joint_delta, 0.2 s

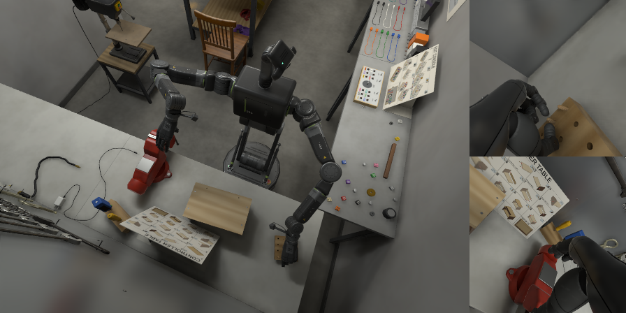R joints 121 73 -94 124 78 -89 46, 402 -328 332, 0 -17 -98, 100 0 0, 96, tips 15 -12 123, 21 105 124, 4 106 125, -13 107 121, -28 104 102. L joints 78 45 -104 61 39 -32 61, 666 411 33, 20 18 -96, -97 -12 -23, 5, tips 18 -32 107, 19 -60 108, 7 -44 69, -10 -41 60, -22 -40 54. Torso joints 372. Base. Camera 782 187 1380, -37 -17 -91, -40 92 -1

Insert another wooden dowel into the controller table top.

R500500500500500500500499t500500500i500500500m500500500r500500500l500501500 L510487488487537484463499t500500500i499500501m500500505r500502504l501501503 B500500500
